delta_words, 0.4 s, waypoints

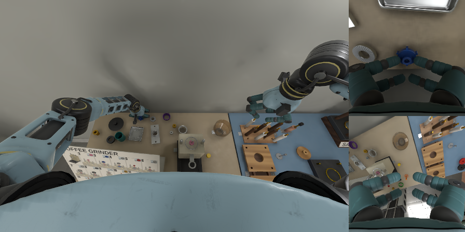R 298 398 212, -1 100 0, 94 1 -35, 19, tips 19 -18 109, 19 18 109, -19 18 109, -19 -18 109. L -225 773 415, 1 98 18, -100 0 5, 21, tips 19 19 109, 19 -19 109, -19 -10 105, -19 11 105. Base. Head 0 62. Camera 1524, 0 88 47, 100 0 0

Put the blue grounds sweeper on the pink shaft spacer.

R right 0 open 1t500500500i500501500m500500500r500500500 L right 89 up 95 near 63 cw 23 close 15t500494497i500510494m500500500r500500500 B500500500 E500500
